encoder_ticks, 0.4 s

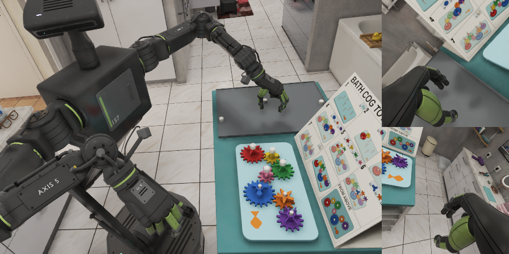R joints 99 72 -83 134 68 -86 68, 411 -267 182, -1 0 -100, 99 -13 -1, 45, tips 15 17 124, 24 76 125, 7 77 125, -10 40 66, -22 39 59. L joints 100 76 -109 112 57 -57 58, 486 372 72, 0 1 -100, -99 -17 0, 54, tips 15 -13 125, 24 -82 125, 6 -82 125, -10 -40 66, -21 -39 59. Torso joints 400. Base. Camera 685 -500 738, -43 64 -64, 88 46 -12
3170,2869,1103,3567,2824,1074,2825,45,15,17,124,24,76,125,7,77,125,-10,40,66,-22,39,59,3184,2912,808,3327,2700,1399,2704,54,15,-13,125,24,-82,125,6,-82,125,-10,-40,66,-21,-39,59,400,0,0,2048

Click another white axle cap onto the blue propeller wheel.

3170,2868,1102,3566,2823,1074,2824,45,15,16,124,24,77,125,7,77,125,-10,40,66,-22,39,59,3152,3033,817,3329,2657,1388,2747,54,15,-12,125,24,-82,125,6,-82,125,-10,-40,66,-21,-39,59,400,0,0,2048
